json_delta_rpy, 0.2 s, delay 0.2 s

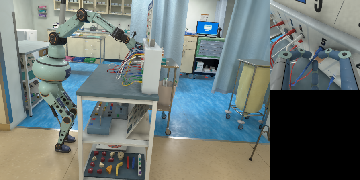R 709 -174 1097, 69 52 -51, 36 -85 -38, 21, tips 0 -19 133, 16 9 132, -16 10 133. Base. Camera 667 -1878 1336, 2 94 -33, 100 1 7

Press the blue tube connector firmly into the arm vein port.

{"arm": {"position": {"x": 0.3, "y": 0.2, "z": -0.5}}}
